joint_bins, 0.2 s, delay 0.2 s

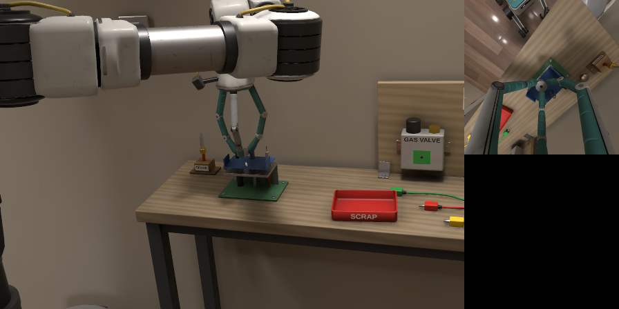R joints 82 40 -84 83 -97 89 -162, 579 -164 116, 0 0 -100, 91 41 0, 19, tips 0 -16 199, 14 8 199, -14 8 199. Torso joints 421. Base. Camera -429 -867 597, 75 55 -37, 55 -83 -10

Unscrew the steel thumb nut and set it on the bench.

129 124 124 139 129 128 184 6 128 128 128 128 128 128 128 128 128 128 128 128 128
